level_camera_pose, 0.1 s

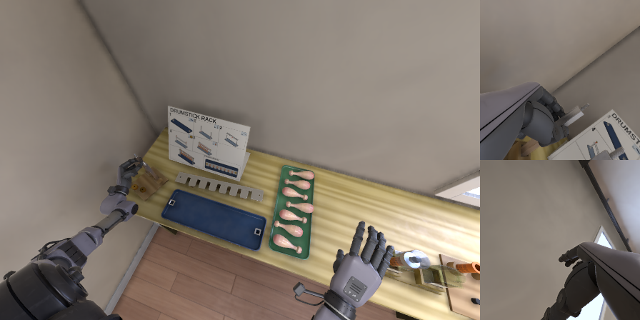R 296 523 78, 53 45 71, 25 -89 38, 96, tips 15 -12 123, 26 105 124, 5 106 125, -16 106 122, -40 102 103. L -476 744 464, 69 0 72, 72 0 -69, 8, tips 15 -35 124, 21 -58 126, 5 -59 125, -11 -40 62, -27 -37 56. Base. Camera 877, 0 84 54, 100 0 0
R574631270553545571525411538096t500500500i500500500m500500500r500500500l500500500 L381686366569500572572500431008t500500500i500500500m500500500r500500500l500500500 B500500500

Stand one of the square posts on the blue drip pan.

L381683366569500572572500431000t503476490i499513495m500510496r500500497l500500499
